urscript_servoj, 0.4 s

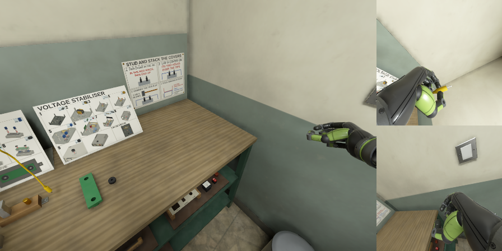R joints 73 90 -67 129 41 -48 131, 501 -329 316, 66 57 -50, 65 -76 -1, 13, tips 17 27 106, 17 67 108, 7 43 74, -10 41 66, -22 39 60. L joints 27 77 48 91 98 -65 87, 358 522 668, 62 -74 26, -76 -65 0, 1, tips 19 -34 106, 20 -56 108, 7 -45 63, -10 -43 56, -22 -41 51. Torso joints 467. Base. Camera 108 9 601, 80 7 -59, 9 -100 0
servoj([1.2722, 1.5655, -1.1728, 2.2583, 0.7154, -0.8413, 2.2891]) # right
rq_move(221) # right
set_thumb([0.017, 0.027, 0.106]) # right
set_index([0.017, 0.067, 0.108]) # right
set_middle([0.007, 0.043, 0.074]) # right
set_ring([-0.010, 0.041, 0.066]) # right
set_little([-0.022, 0.039, 0.060]) # right
servoj([0.4710, 1.3373, 0.8386, 1.5965, 1.7100, -1.1352, 1.5105]) # left
rq_move(252) # left
set_thumb([0.019, -0.034, 0.106]) # left
set_index([0.020, -0.056, 0.108]) # left
set_middle([0.007, -0.045, 0.063]) # left
set_ring([-0.010, -0.043, 0.056]) # left
set_little([-0.022, -0.041, 0.051]) # left
set_torso([0.467])
set_base([0.000, 0.000, 0.0000])

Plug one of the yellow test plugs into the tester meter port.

servoj([1.2724, 1.5651, -1.1726, 2.2580, 0.7163, -0.8417, 2.2882]) # right
set_middle([0.007, 0.044, 0.074]) # right
set_ring([-0.010, 0.041, 0.065]) # right
set_little([-0.022, 0.040, 0.059]) # right
servoj([0.5095, 1.6509, 0.7182, 1.4533, 1.9214, -1.0365, 1.5803]) # left
rq_move(254) # left
set_thumb([0.020, -0.045, 0.101]) # left
set_index([0.021, -0.045, 0.101]) # left
set_middle([0.007, -0.045, 0.062]) # left
set_ring([-0.010, -0.043, 0.055]) # left
set_little([-0.021, -0.041, 0.052]) # left
set_base([0.000, 0.000, 0.0001])
